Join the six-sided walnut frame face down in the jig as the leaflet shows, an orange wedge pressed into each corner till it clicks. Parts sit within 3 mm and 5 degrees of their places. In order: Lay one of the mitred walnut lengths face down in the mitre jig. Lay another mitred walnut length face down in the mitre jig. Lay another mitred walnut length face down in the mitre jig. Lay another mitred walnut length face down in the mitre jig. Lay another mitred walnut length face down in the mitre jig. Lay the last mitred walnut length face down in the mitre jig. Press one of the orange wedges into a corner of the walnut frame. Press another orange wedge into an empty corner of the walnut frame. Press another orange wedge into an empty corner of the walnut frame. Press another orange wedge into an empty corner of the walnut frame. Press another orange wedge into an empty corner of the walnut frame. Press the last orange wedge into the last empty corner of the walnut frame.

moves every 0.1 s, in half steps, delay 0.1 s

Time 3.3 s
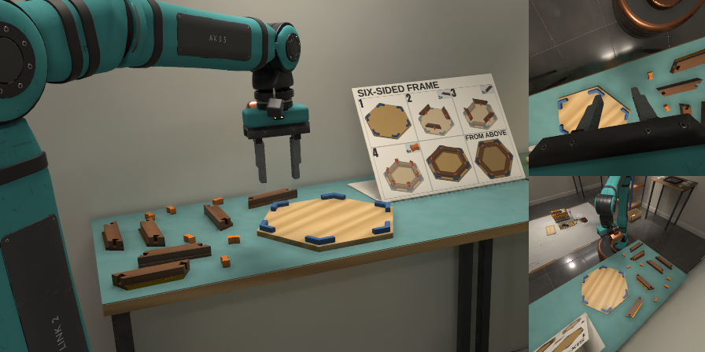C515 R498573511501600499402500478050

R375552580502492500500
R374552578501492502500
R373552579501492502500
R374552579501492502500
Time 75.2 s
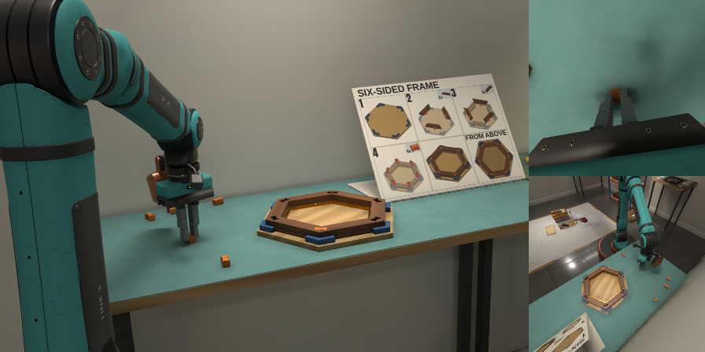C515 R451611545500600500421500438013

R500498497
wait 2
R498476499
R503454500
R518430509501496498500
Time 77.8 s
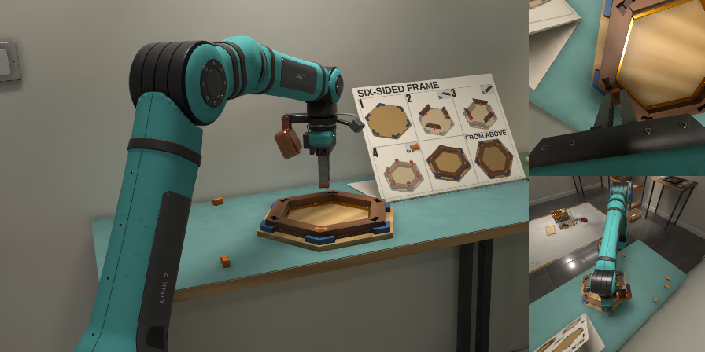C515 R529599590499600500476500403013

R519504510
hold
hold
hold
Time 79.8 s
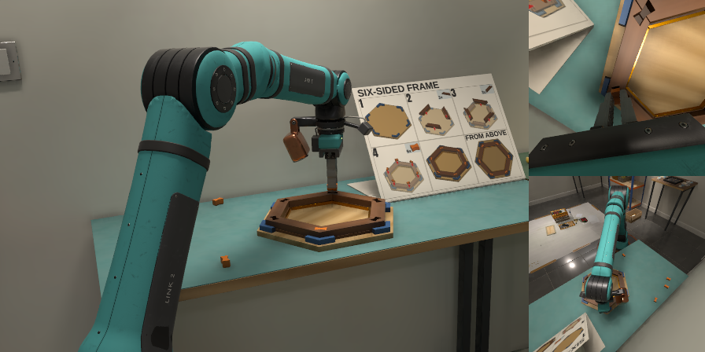C515 R533601592500600500479500402013

R499510496
R497510497
R498508498
hold
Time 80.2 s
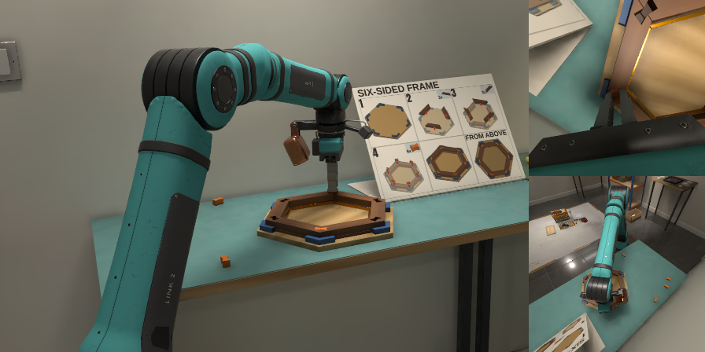C515 R533603591500600500479500402013

hold
hold
hold
R500496498502498500514
R500496498502498500507
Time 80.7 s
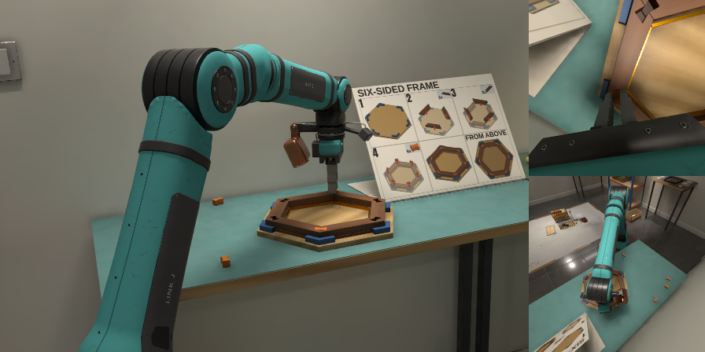C515 R533604591500600500479500402013

hold
hold
R498494498
R498486498
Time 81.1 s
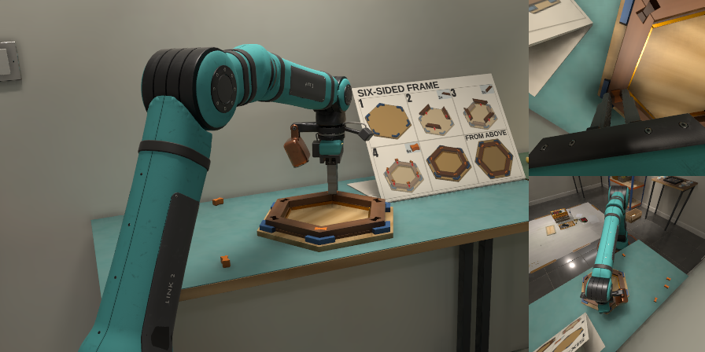C515 R533604591500600500480500402020

R498484498500502498480
hold
R500496498
R500506498500500500500
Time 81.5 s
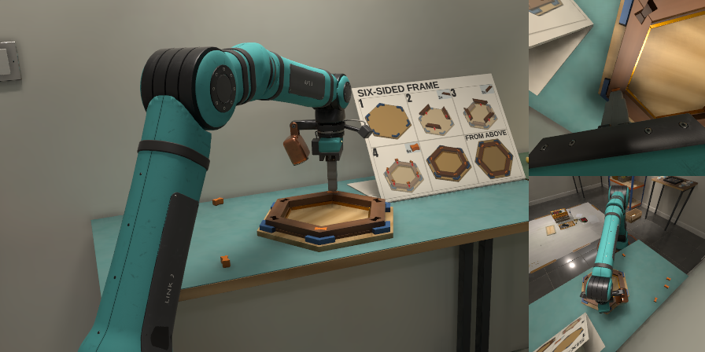C515 R533603591500600500479500402000

R500512498
R498514498
R498512498
hold
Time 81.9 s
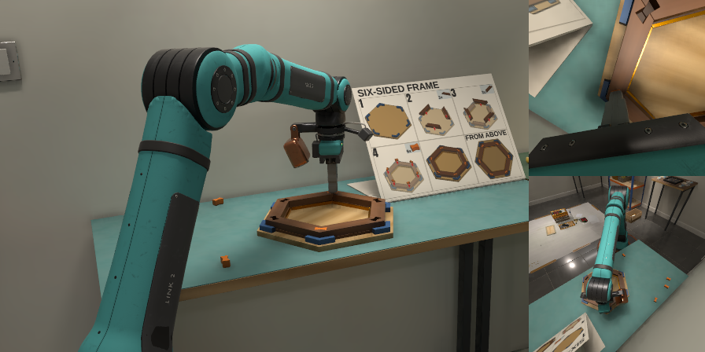C515 R533604591500600500479500402000

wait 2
R498484498
R496464499500498500531
R480452502502494498500
R460448504504486497500
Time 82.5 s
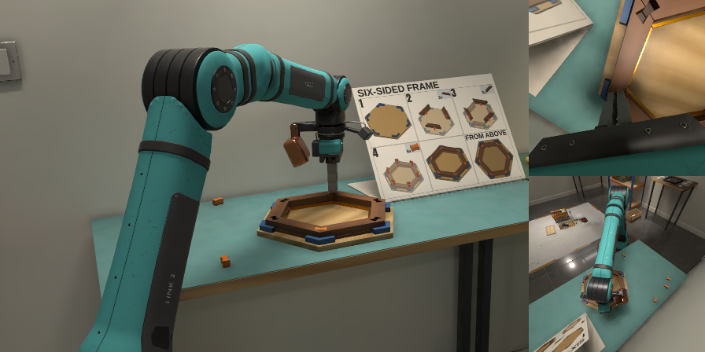C515 R533603592500600500480500402015

R431464512507476494500
R408480517509468492500
R390490523511462490500
R380492525513458490500
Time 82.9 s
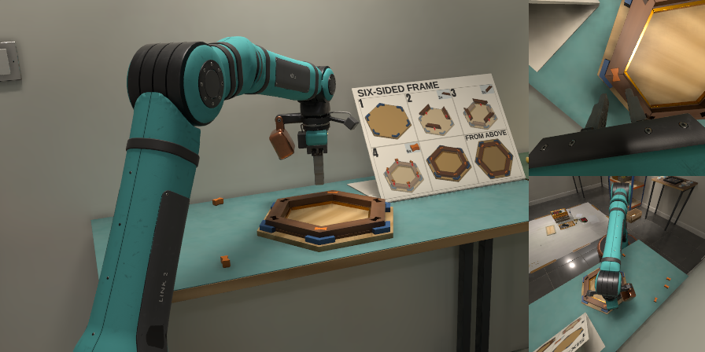C515 R524598594503600503491504400031

R375496526513456491500
R372494527516454492500
R372496527516454493500
R370496528517454494500
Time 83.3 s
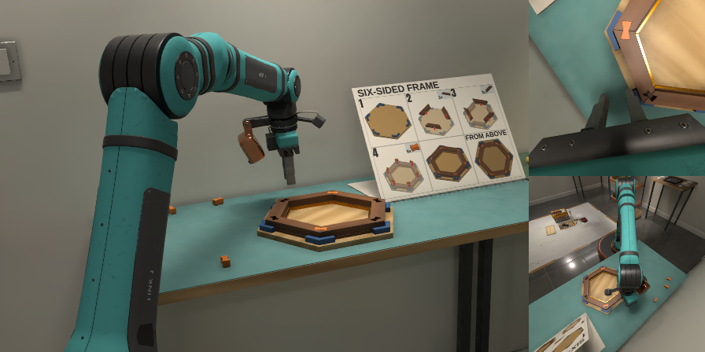C515 R505597598506599511514510402031

R369496528515454495500
R368496528515454495500
R368498527516454496500
R370504528518454498500
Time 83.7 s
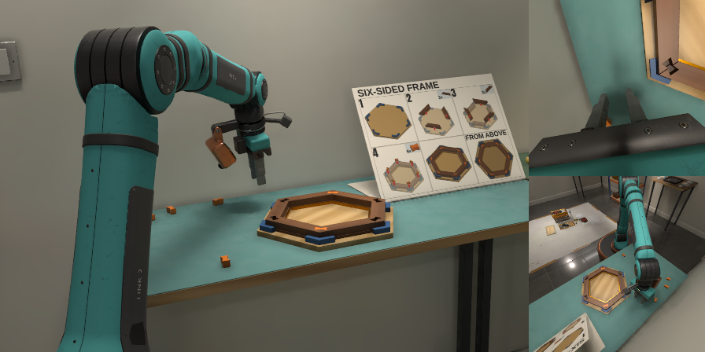C515 R486597602506598520537517409031

R377520526516456498500
R389532523516462499500
R411536516512470500500
R432532512509478501500
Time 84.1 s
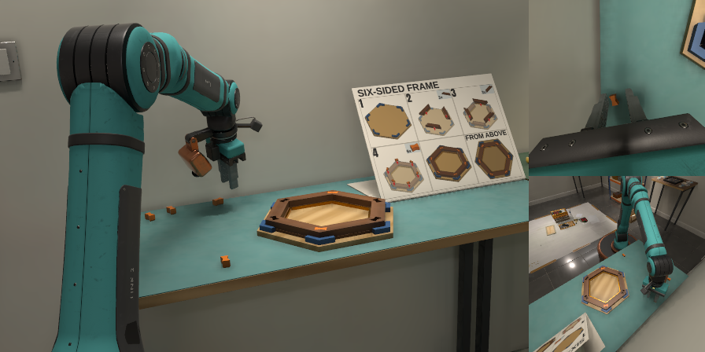C515 R468601606501596529556523421031

R459520505506486502500
hold
hold
hold
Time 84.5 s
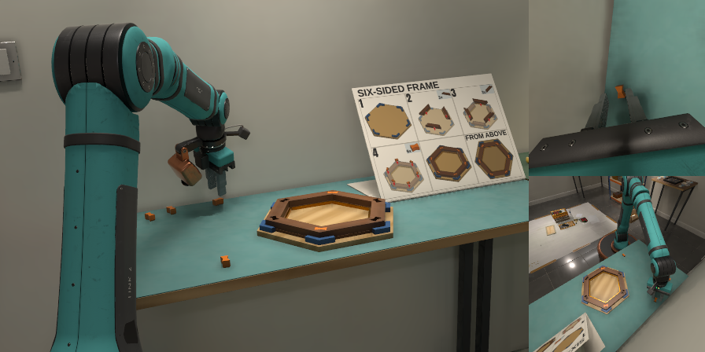C515 R462604608498595532562526426031

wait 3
R498512499
R498524499
R498534499
R498532499
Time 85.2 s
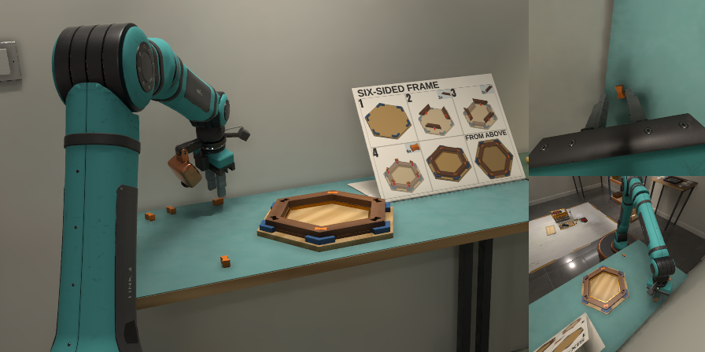C515 R462605608498595532562526426031

R498520499
hold
hold
R500500497500500500494
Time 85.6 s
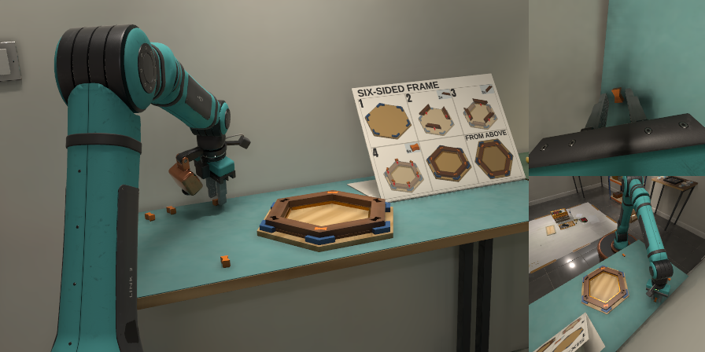C515 R462610608498595532562526426031

hold
hold
hold
R498498499500500500475
